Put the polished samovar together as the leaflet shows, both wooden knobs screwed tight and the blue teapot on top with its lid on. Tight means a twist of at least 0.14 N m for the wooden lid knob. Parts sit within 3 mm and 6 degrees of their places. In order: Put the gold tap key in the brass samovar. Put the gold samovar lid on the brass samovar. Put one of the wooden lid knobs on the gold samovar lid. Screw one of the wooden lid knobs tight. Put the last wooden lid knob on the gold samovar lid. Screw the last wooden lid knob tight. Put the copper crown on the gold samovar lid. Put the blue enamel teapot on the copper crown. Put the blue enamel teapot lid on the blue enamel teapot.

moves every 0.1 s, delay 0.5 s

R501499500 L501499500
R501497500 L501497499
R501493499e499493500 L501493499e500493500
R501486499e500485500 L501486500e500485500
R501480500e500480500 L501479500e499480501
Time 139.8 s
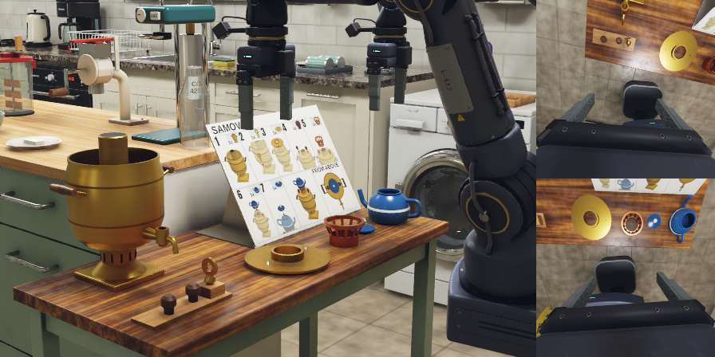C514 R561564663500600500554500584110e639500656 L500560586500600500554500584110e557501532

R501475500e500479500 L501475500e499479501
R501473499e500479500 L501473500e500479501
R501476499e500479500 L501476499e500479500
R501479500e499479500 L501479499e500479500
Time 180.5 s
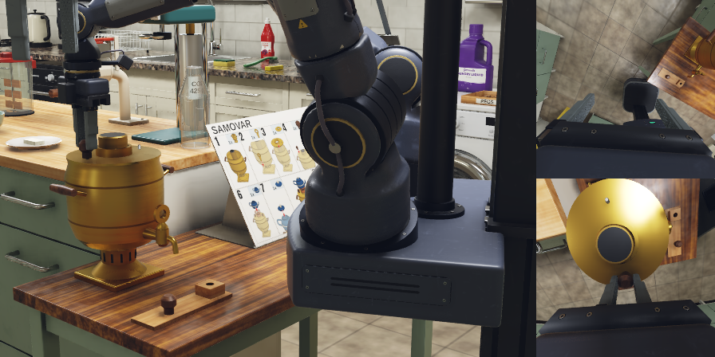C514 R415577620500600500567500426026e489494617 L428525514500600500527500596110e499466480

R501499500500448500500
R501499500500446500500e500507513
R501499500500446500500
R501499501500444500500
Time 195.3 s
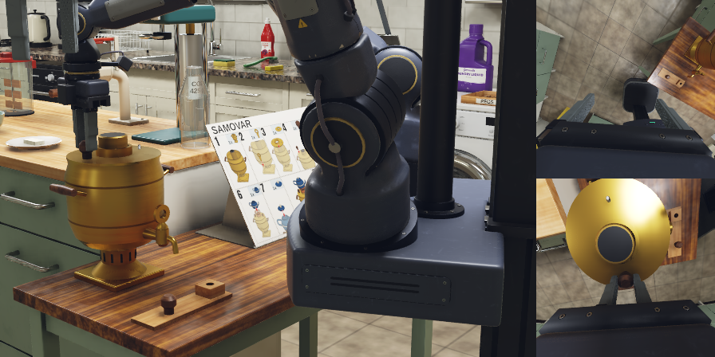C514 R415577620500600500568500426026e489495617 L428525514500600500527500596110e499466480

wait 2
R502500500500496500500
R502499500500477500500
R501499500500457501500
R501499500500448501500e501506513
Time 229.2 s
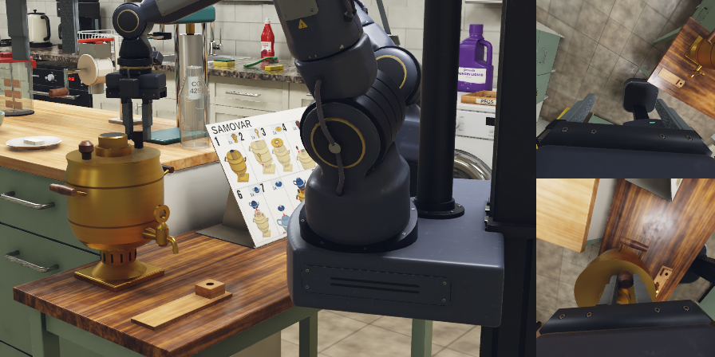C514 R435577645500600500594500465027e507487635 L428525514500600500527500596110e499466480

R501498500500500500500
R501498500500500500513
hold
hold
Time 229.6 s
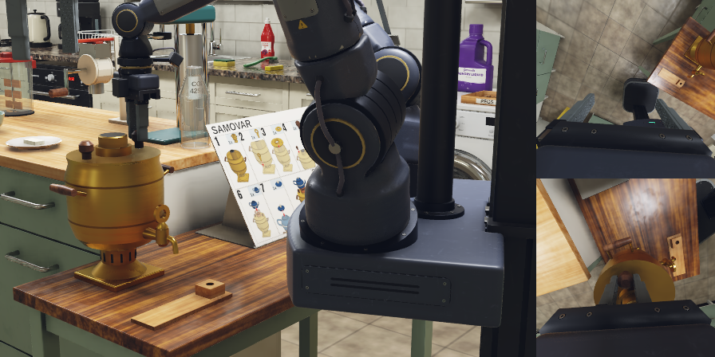C514 R435577645500600500559500419027e506486632 L428525514500600500527500596110e499466480

hold
hold
R501500499
R501500499500488500500
R501500499501466500500
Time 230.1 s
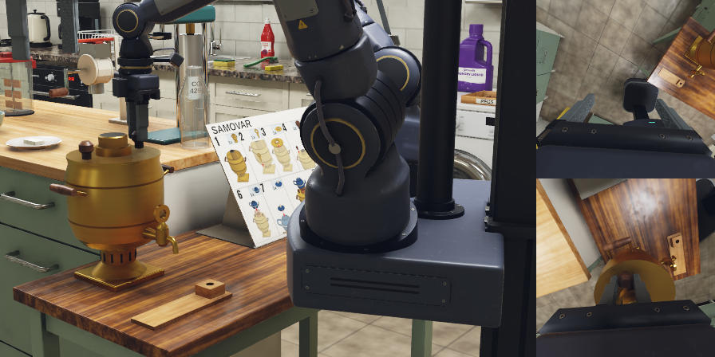C514 R435577645500600500559500419027e506486632 L428525514500600500527500596110e499466480

R501499500501450500500
R501499500500445500500
R502500500500445500500e503508514
R501500499500445500500
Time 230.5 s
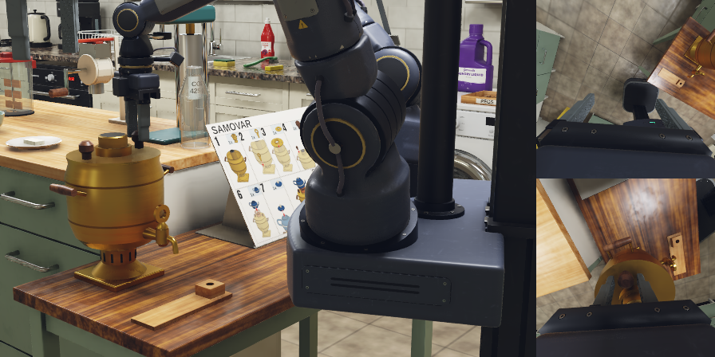C514 R435577645500600500559500419040e506486632 L428525514500600500527500596110e499466480

R501499500500445500500
R501499500500445500500
R501499500501445500500
R501499499501444500500
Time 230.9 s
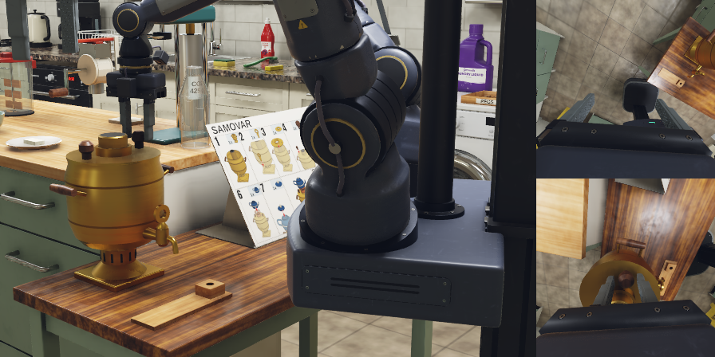C514 R435577645500600500596500471040e507488636 L428525514500600500527500596110e499466480

R501499499500445500500e502509512
R501500500500445500500
R501500500500445500500
R501499499500444500500
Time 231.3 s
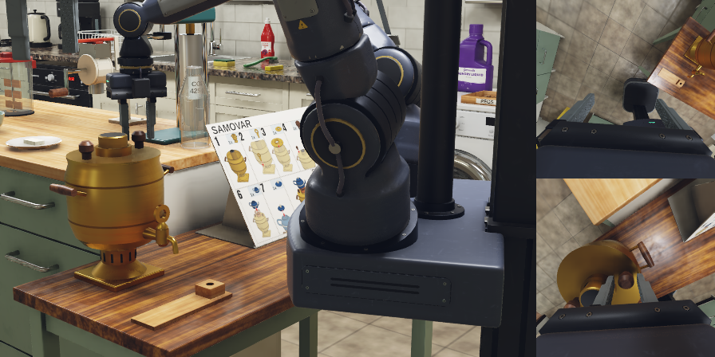C514 R435577645500600500587500550040e508490641 L428525514500600500527500596110e499466480

R501499499500445500500
R501499499500446500500e501510510
R501499500501446500500
R501499500501446501500
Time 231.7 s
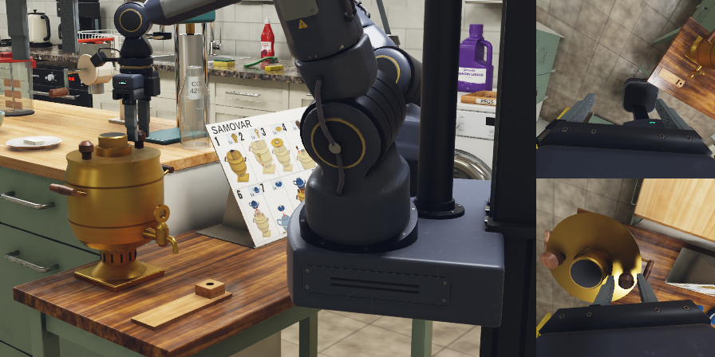C514 R435577645500600500522500598040e510493645 L428525514500600500527500596110e499466480

R501499499500445500500
R501500500500445500500e500512509
R501500499500445500500
R501499500500445500500
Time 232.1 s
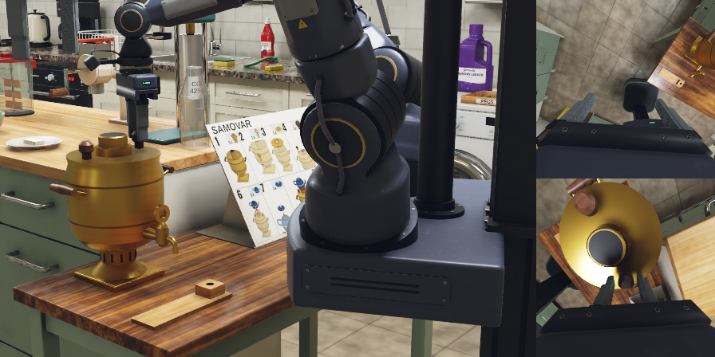C514 R435577644500600499442500581040e510497649 L428525514500600500527500596110e499466480

R501499499500445500500
R501500500501446501500e501512508
R501499499501458501500
R501499500500480500500
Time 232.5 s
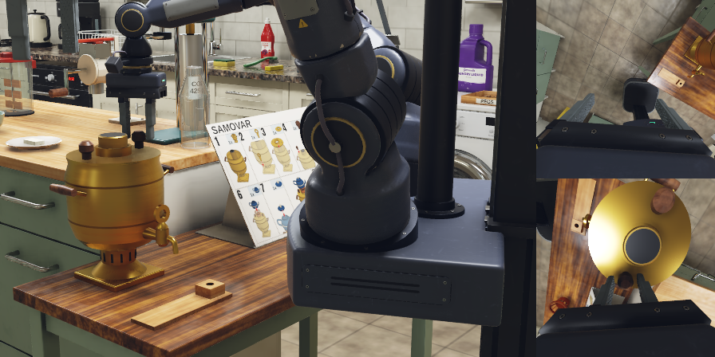C514 R435577645500600500401500512040e511500652 L428525514500600500527500596110e499466480

R501499499
hold
hold
R501499499500501500460
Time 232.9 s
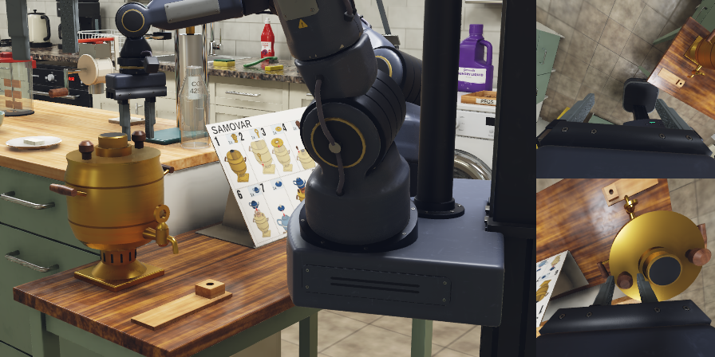C514 R435577645500600500424500435040e512504656 L428525514500600500527500596110e499466480

hold
R501499499500500500500
hold
hold
hold
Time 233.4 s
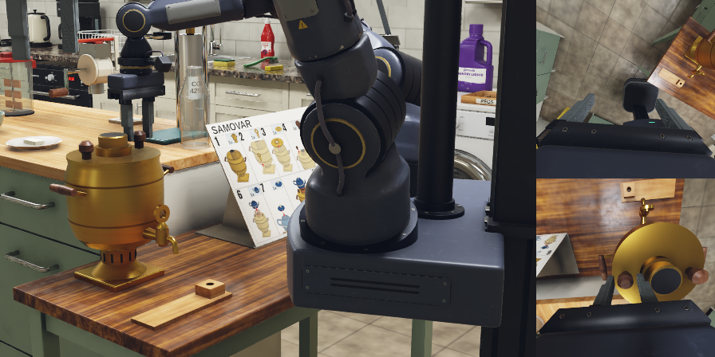C514 R435577645500600500437500422040e512505656 L428525514500600500527500596110e499466480

R501499499500512500500
R501499499500534500500
R501499499500550500500
R501499500500555500500
R501499500500555500500e498494495
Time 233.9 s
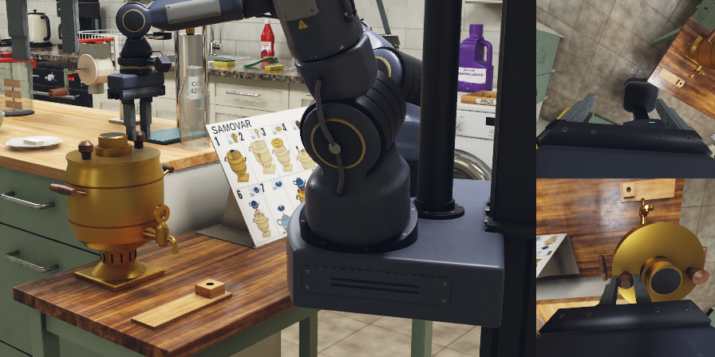C514 R435577645500600500437500423027e512505656 L428525514500600500527500596110e499466480

R501499500500554500500
R501499500500555500500
R501499500500555500500
R501499500500555500500
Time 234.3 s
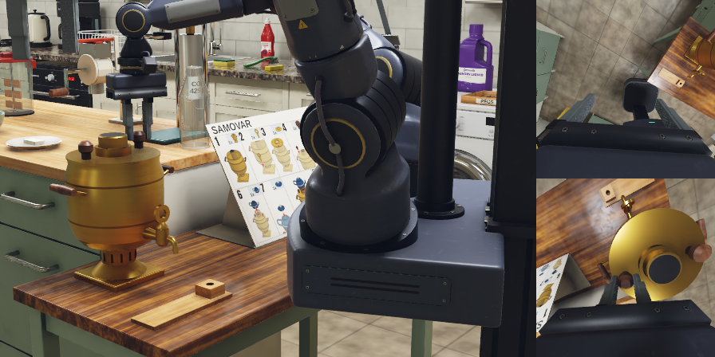C514 R435577645500600500410500457027e511503654 L428525514500600500527500596110e499466480

R501499499499555500500e498495493
R501499499499556500500
R501499499500556500500
R501499499500554500500
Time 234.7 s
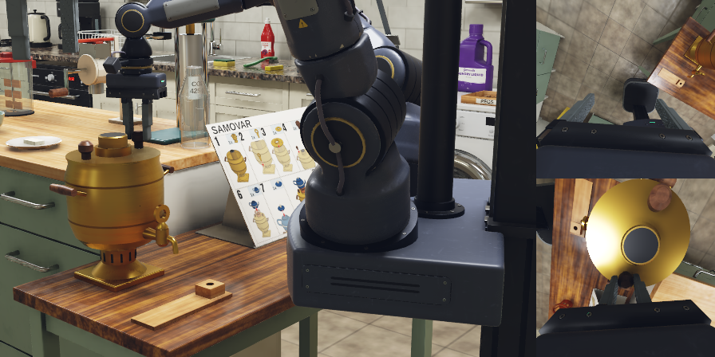C514 R435577645500600500407500537027e511499651 L428525514500600500527500596110e499466480

R501499500499556500500e497495493
R501499500500555500500
R501499500500554500500
R501499500500554501500
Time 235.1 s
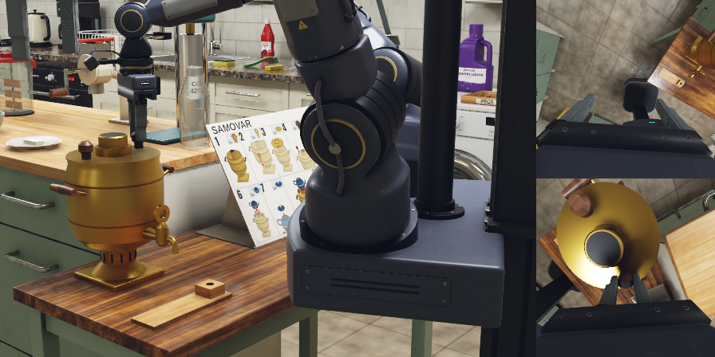C514 R435577645500600500465500594027e510496648 L428525514500600500527500596110e499466480

R501499499500555501500
R501500499500555500500e497496493
R501500499499555500500
R501500500499555501500
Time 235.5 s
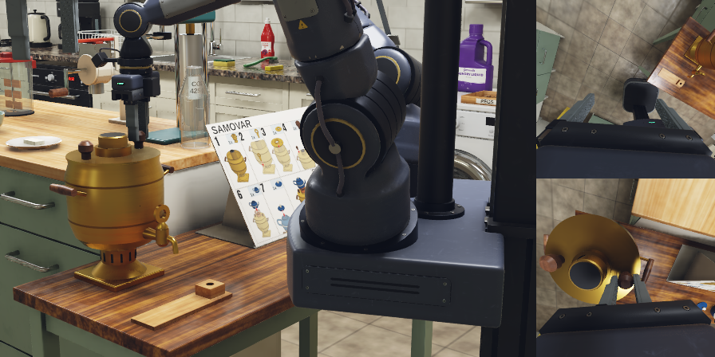C514 R435577645500600500545500589027e509492644 L428525514500600500527500596110e499466480

R501500500500555500500
R501500500500555500500
R500500499500555500500
R500500499500543500500
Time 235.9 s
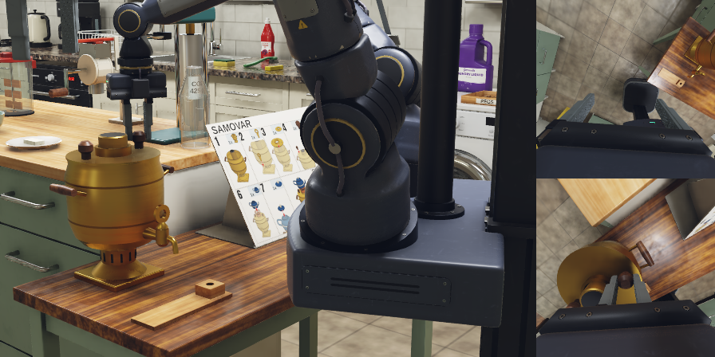C514 R435577645500600500599500517027e508489639 L428525514500600500527500596110e499466480

R501499500500521500500
R501499500
hold
hold
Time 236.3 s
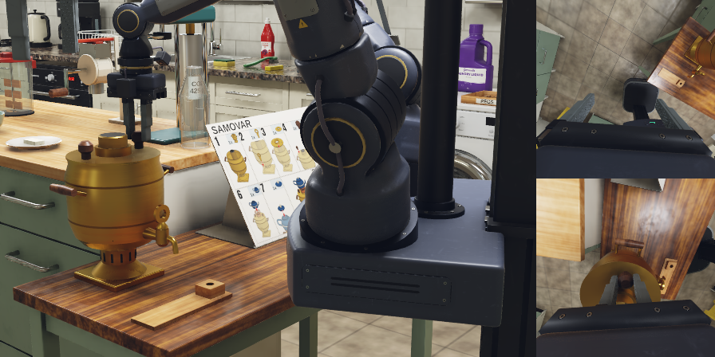C514 R435577645500600500585500448027e506487635 L428525514500600500527500596110e499466480

R501499500500500500513
hold
hold
hold
